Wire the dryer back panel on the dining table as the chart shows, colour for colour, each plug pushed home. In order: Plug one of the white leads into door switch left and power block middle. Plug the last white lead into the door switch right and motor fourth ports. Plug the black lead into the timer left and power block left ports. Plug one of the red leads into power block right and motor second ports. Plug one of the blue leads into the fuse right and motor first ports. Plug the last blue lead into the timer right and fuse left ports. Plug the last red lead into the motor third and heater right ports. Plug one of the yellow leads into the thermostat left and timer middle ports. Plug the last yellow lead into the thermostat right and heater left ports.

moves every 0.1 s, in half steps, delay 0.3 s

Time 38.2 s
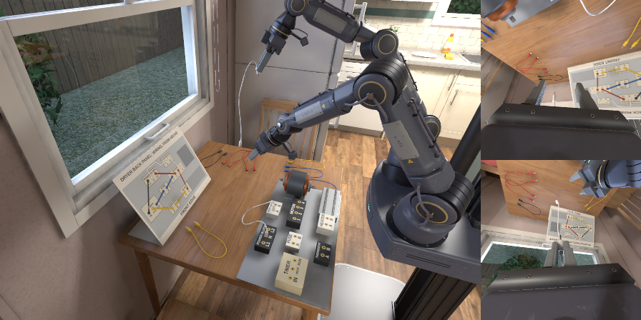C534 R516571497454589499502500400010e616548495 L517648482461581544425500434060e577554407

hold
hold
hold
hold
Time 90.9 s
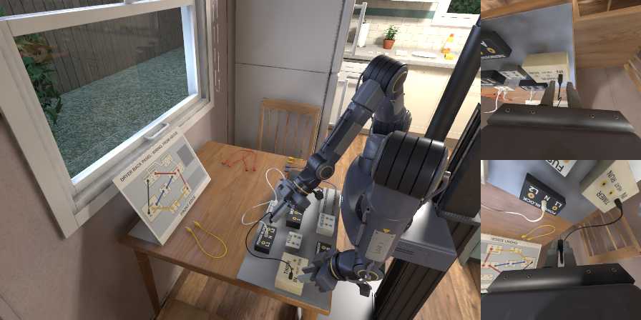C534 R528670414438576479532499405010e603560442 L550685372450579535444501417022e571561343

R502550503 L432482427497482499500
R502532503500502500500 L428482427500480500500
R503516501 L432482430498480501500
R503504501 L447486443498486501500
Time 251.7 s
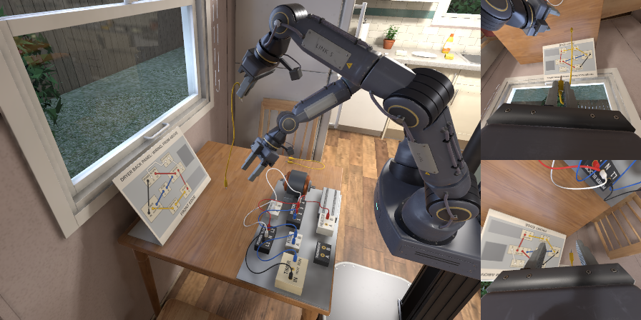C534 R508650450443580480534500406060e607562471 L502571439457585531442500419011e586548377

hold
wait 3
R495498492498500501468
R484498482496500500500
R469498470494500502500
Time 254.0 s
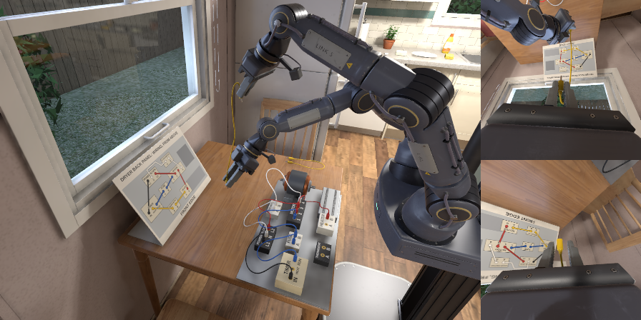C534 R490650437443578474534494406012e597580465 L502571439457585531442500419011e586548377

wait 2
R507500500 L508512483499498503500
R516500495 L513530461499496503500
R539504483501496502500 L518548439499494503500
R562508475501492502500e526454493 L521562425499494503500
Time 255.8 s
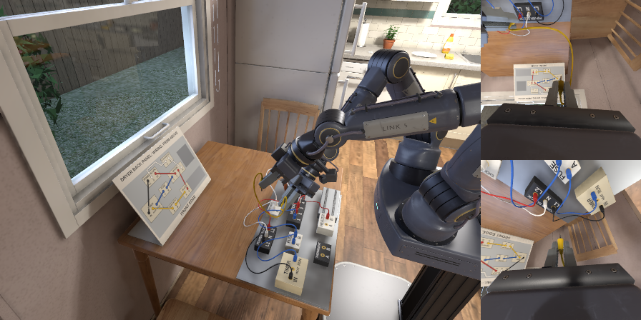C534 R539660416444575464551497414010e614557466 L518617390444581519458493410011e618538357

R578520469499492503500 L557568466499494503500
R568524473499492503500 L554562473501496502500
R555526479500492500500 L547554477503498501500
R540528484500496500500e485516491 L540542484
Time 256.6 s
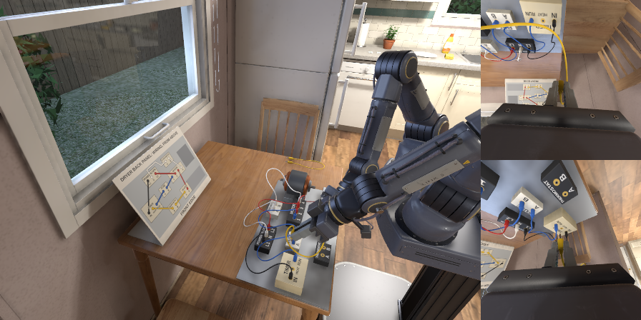C534 R568670404446573458561500421010e616556460 L539645375440578516465493407011e622538354

R517560496e464550480 L553554483507500500500
R511578498e454570477 L563566479507500500500
R506570498 L556558483507500500500
R503550501 L541538490504500500500
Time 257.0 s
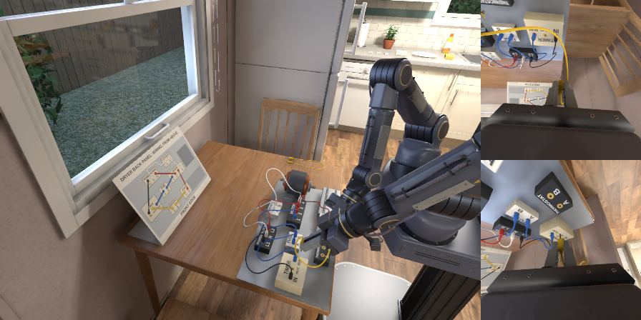C534 R572677402447573458562500421010e612561457 L546653373440578519465496406011e622542346

R504530502 L521516496
R504514502 L507504500
R501504502 L503500501500500500500
hold
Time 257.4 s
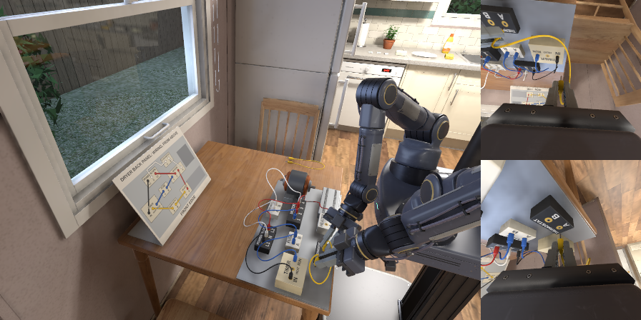C534 R573692402447573458562500421010e603575453 L557665369440577523465500406011e623552331

hold
hold
hold
R503500501
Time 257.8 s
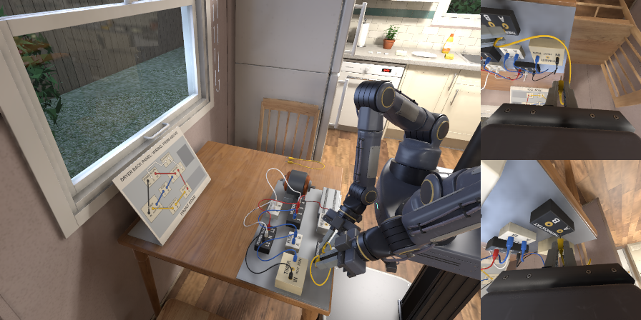C534 R573693402447573458562500421010e603576453 L557665369440577523465500406011e623552331

R503504501
R504508502
R504512502
R504514502
R504518502
R504524502500498500500
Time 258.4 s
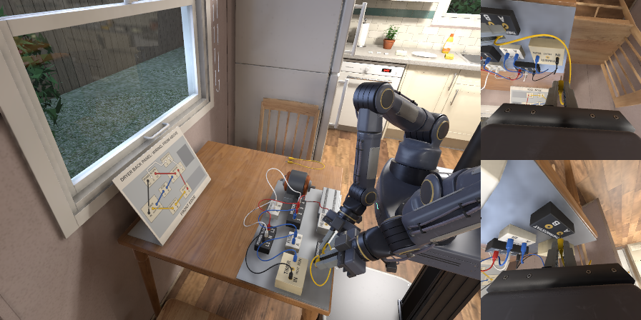C534 R573695402447573458562500421010e602578452 L557665369440577523465500406011e623552331

R504520502 L501498502
R504520502
R504514502
hold
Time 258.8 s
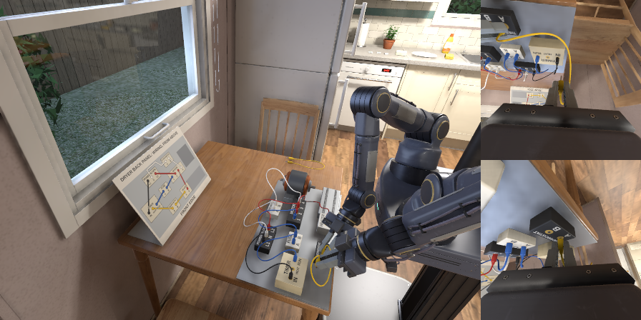C534 R573697402446572457562500422010e601580452 L557665369440577523465500406011e623552331

hold
R504506502
R504500502502500499512
R504498502502500499500
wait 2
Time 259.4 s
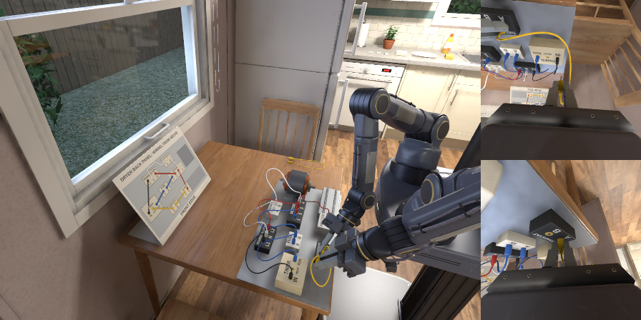C534 R573698402446572457562500422010e601581452 L557665369440577523465500406011e623552331

hold
hold
hold
hold
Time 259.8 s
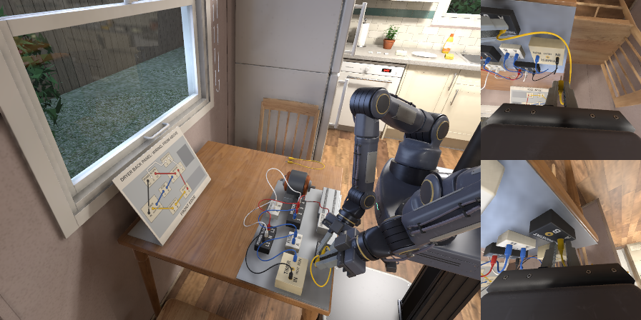C534 R573698402446573457562500422022e601581452 L557665369440577523465500406011e623552331

R508488505 L499498506
R517476513 L494500513
R528462525500502500500 L482502535
R534452538 L469508555
R535444556502504496500 L463522564500500500500
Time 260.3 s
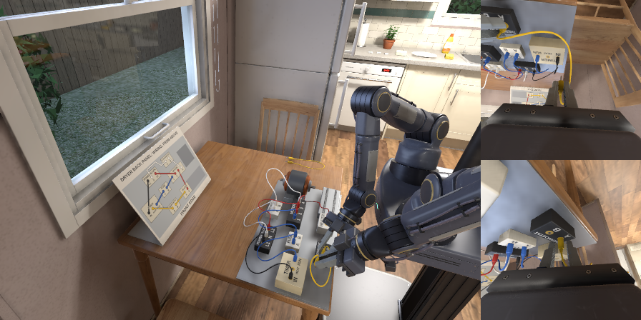C534 R574696403446573457562500422022e601580452 L556665370440577523465500406011e623552331

R535440570503506493500 L463542561
R533438578504508495500 L476564544
R529438583506510494500 L490578525
R529436583505510492500 L498570511e445590469
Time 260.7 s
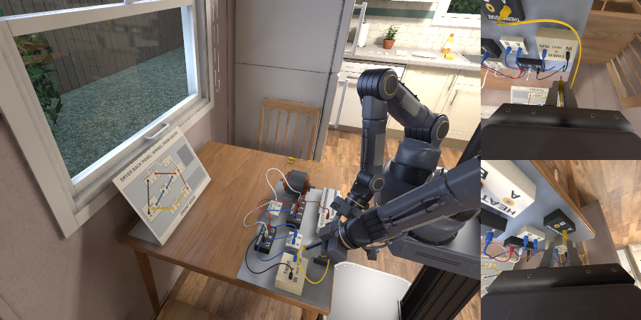C534 R582683415447575460560499420022e607565462 L548671383440577523465501406011e601558335

R528438582505508492500 L502556503e467574474
R522452564504506495500 L503534501
R515468542502506496500 L503516501
R508484523 L503506501
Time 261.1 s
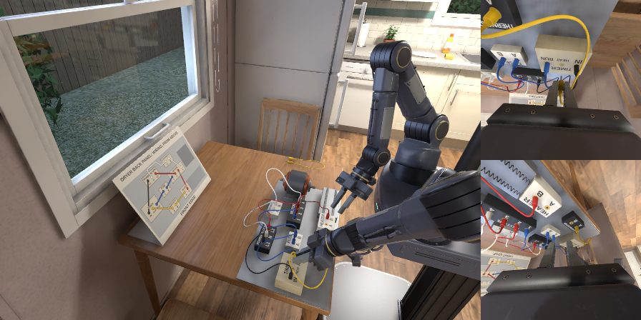C534 R588671431448578466555499416022e617552473 L546685386440577523465501406011e589573330

hold
hold
hold
L503498501
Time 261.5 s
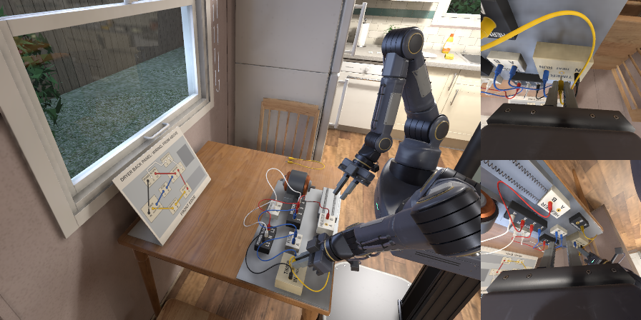C534 R590665439449580468552499415022e627544482 L546689386440577523465501406011e587580328

L503500501
L503504501
L502508499
L503512501
L504516502
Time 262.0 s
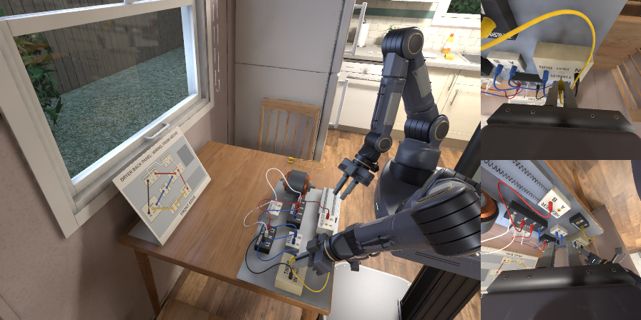C534 R590665439449580468552499415022e627544481 L546689386440577523465501406011e587580328

L503518501
L504520500
L504520500
L503520501
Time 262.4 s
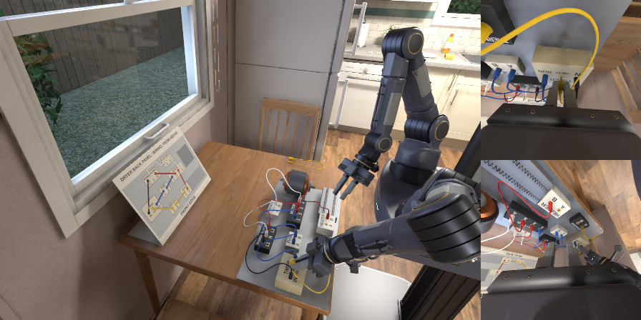C534 R590665439449580468552500415022e627544481 L546692386440576523465500406011e585584327

L503516501
hold
hold
L503504501
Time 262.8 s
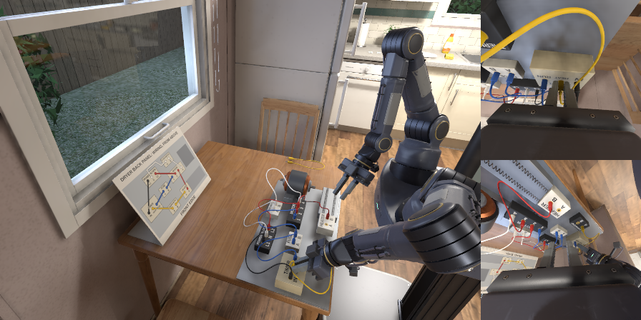C534 R590665439449580468552500415022e627544481 L546694386438575523465500406011e585587326

L503498501500500496511
hold
hold
hold
R503498501
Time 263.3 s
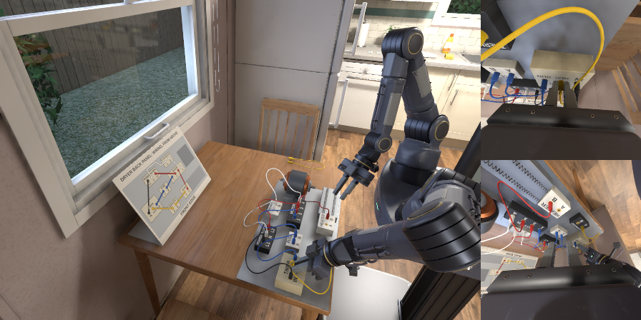C534 R590665439449580468552499415022e627544481 L546694386439576523465500406011e585586327

hold
hold
hold
hold
hold
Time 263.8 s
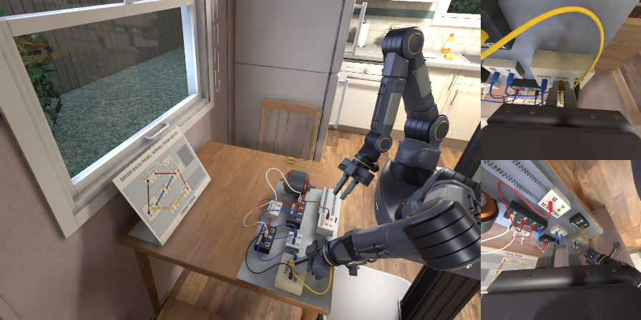C534 R590665439449580468552500415022e627544481 L546694386440576523465500406011e584586327

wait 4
L500496500
hold
L501498502
hold
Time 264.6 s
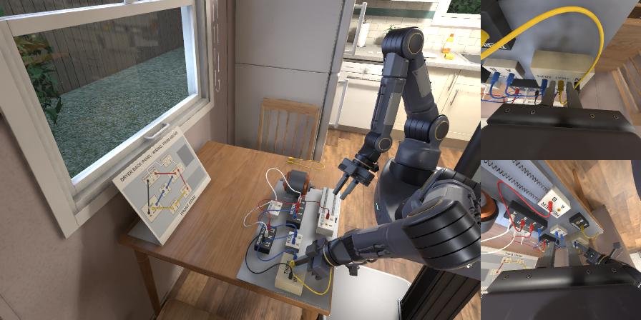C534 R590665439449580468552499415022e627544481 L546694386440577523465501406022e584586327

hold
L508490497
L516478495
L530466491
L541460486
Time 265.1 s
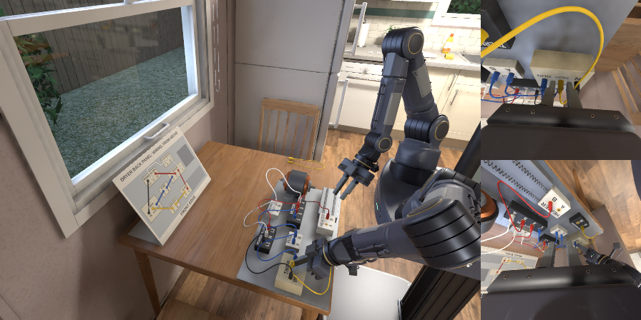C534 R590665439449580468552499415022e627544481 L546694386440577523465501406022e584585327

L552458481
L560462479e559462481
L553470483e553472483
L537482488
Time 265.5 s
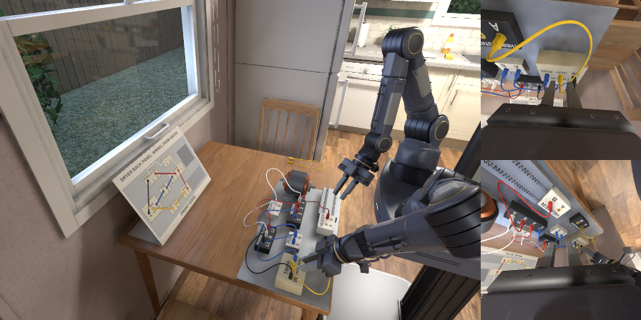C534 R590665439449580468552499415022e627544481 L553686383440577523465500406022e590578326

L518490495
L506496498
hold
hold
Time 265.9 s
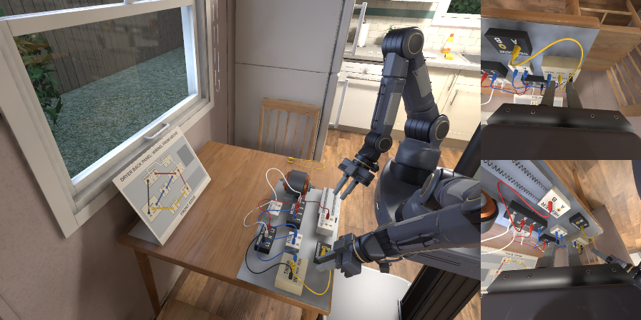C534 R590665439449580468552499415022e627544481 L563681380440577523465501406022e601571323

B499500500
B491500500
B476500499
B461499499
B453499499
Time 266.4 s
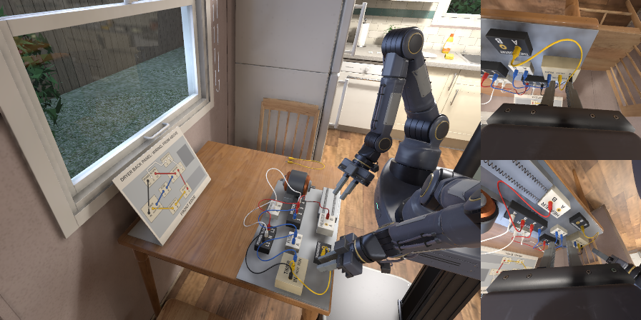C534 R590665439449580468552499415022e628544481 L563681379440577523465501406022e603571323

B450499499
B454499499
B466499499
B482500499
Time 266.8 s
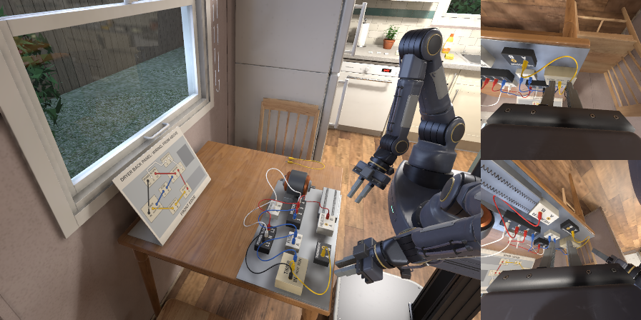C534 R605665434449580469552500415022e642544476 L577681375440576523465501406022e616570318

hold
hold
L499500503
hold
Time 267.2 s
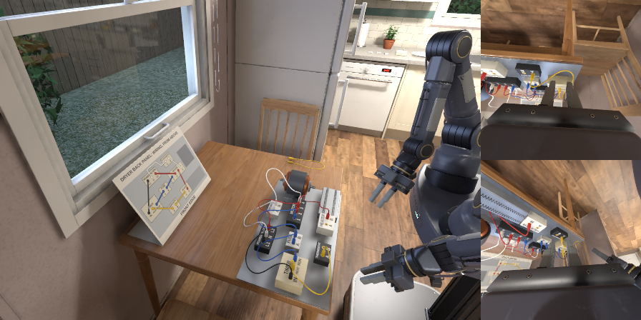C534 R619665429448580469551500414022e656544471 L592680370440576523464501407022e630571314

hold
hold
hold
R497496518501498502518
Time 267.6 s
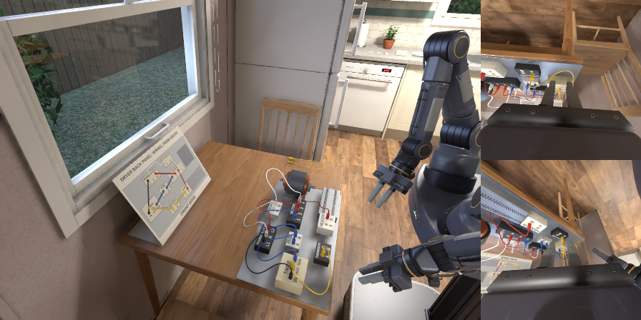C534 R618665430449580469552499414022e655544471 L591681370440577523464501407022e629571314

R491492539505494504500
R483492563514484508500
R476494577522474512500
R474500585527468516500
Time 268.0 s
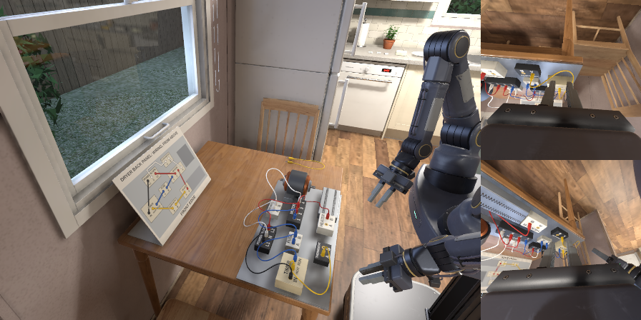C534 R618665431449580469552500415022e656544473 L591681370440577523464501407022e629571314

R474506585531464518500
R475510587532462517500
R475512584532464517500
R474514583532462517500
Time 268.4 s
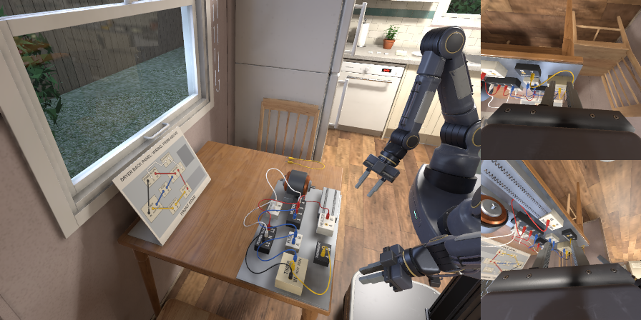C534 R613664446447580471565517426040e659543484 L591681370440577523464501407022e629571314

R474516583533462515500
R475516584533462515500
R475516584533462515500
R474516583533462515500
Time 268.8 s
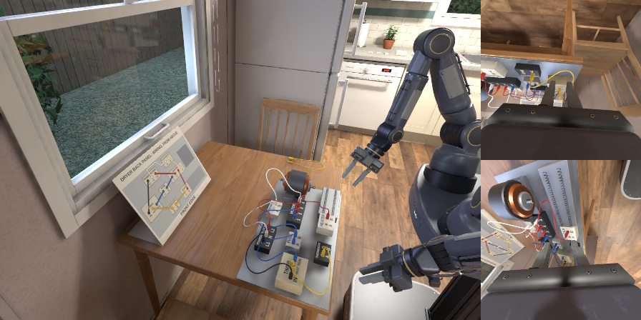C534 R606667465444579475579542456040e658546494 L591681370440577523464501407022e629571314

R474516583533462515500
R474516583533464515500
R474516585534464516500
R473514584534464516500
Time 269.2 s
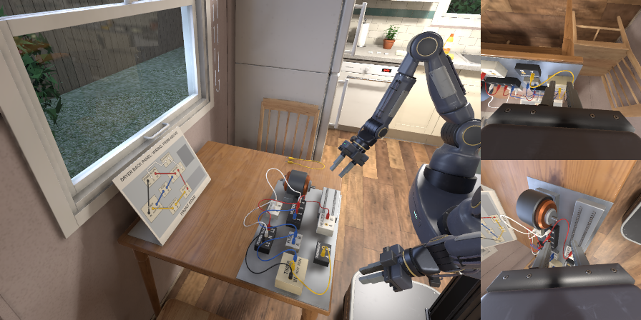C534 R599671486442579479581559498040e658552506 L591681370440577523464501407022e630571314

R473514584537464517500
R474514585540466517500
R474514583540468517500
R473514584540468517500
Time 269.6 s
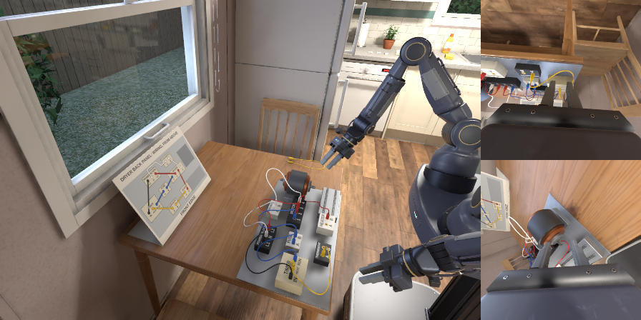C534 R593675502439577481571564531040e656556511 L591681370440577523464501407022e630571314

R470516588544470517500
R470518588548474517500
R472518587552478514500
R472522587557482511500
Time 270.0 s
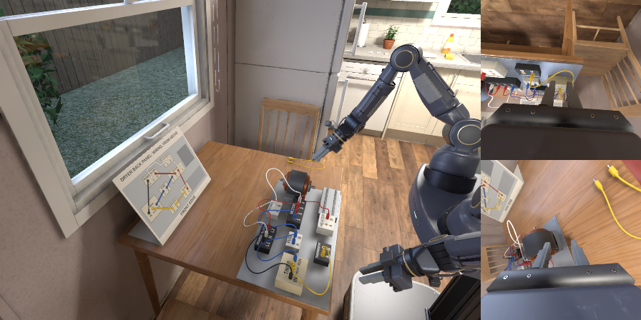C534 R587678520433573487550557565040e652562514 L591681370440577523464501407022e630571314

R469526581559486507500
R465540572552492503500
R465550558539496499500
R473550536525502498500
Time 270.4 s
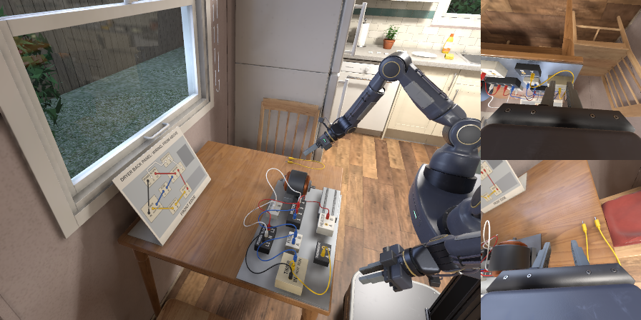C534 R580683539427568502531530590040e644571515 L591681370440577523464501407022e630571314

R484538515512504500500
R493520504
R498506501
hold
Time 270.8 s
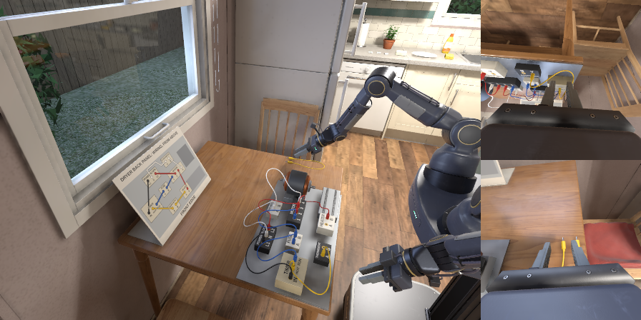C534 R573693552426565519526502596040e633585510 L591681370440577523464501407022e630571314

hold
hold
hold
R502498499
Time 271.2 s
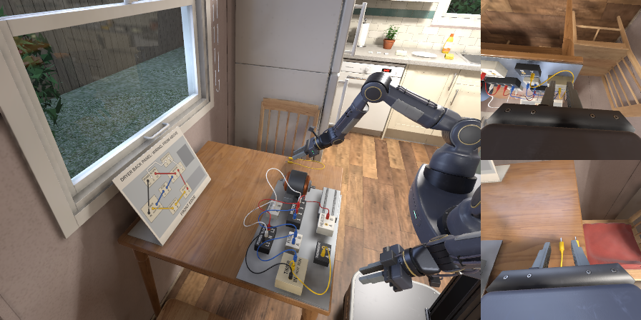C534 R571696553426564521528500596040e631588509 L591681370440577523464501407022e630571314

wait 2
R498508501500502500488
R494518502
R489528505
R487532506
R489532505498498501500
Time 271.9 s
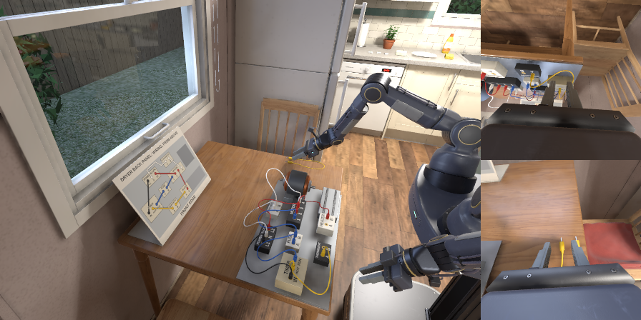C534 R570698553427564522528500596040e630590509 L591681370440577523464501407022e630571314

R494526502
R498518501
R498510501
hold
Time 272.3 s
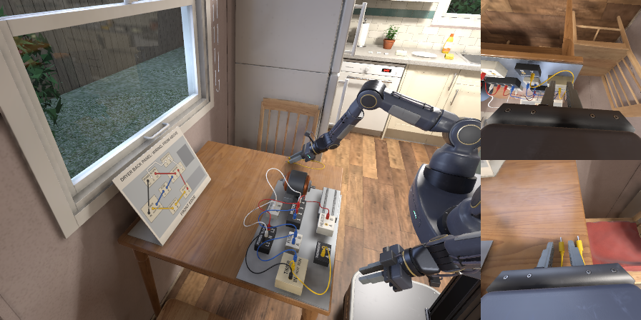C534 R568705554426564521528501596028e629598510 L591681370440577523464501407022e630571314

hold
hold
R500500500500500500472
hold
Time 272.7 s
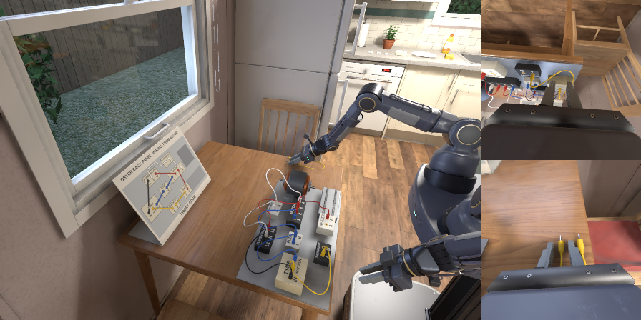C534 R567706554426564521528501596028e629599511 L591681370440577523464501407022e630571314

hold
hold
R502498499
hold
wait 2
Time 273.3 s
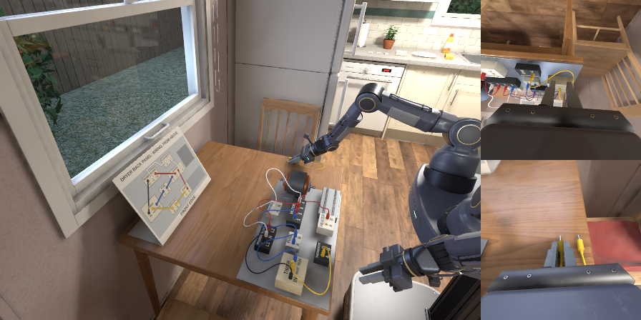C534 R567706554426564521528501596010e629599510 L591681370440577523464501407022e630571314

R503488501
R503474501
R502450499500502500500
R502430499498506501500
R503418498489516502500
